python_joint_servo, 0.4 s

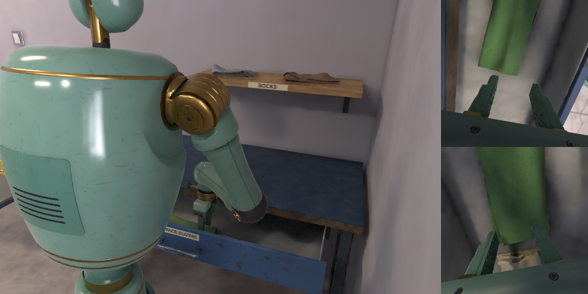R joints 26 20 -53 91 61 -102 -10, 373 -107 692, 0 5 -100, 100 1 0, 47. L joints 28 20 -52 105 74 -123 9, 364 88 771, 0 -5 -100, -100 -1 0, 46. Torso joints 341. Base. Camera -543 -535 1390, 86 35 -36, 38 -92 2
right.servo_j([0.448, 0.345, -0.930, 1.581, 1.059, -1.788, -0.167])
right.gripper.move(0.047)
left.servo_j([0.493, 0.347, -0.913, 1.828, 1.290, -2.146, 0.152])
left.gripper.move(0.046)
torso.move(0.341)
base.move(0.000, 0.000, 0.000)

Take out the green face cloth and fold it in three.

right.servo_j([0.444, 0.330, -0.942, 1.509, 1.011, -1.703, -0.221])
left.servo_j([0.551, 0.405, -0.900, 1.948, 1.490, -2.307, 0.310])
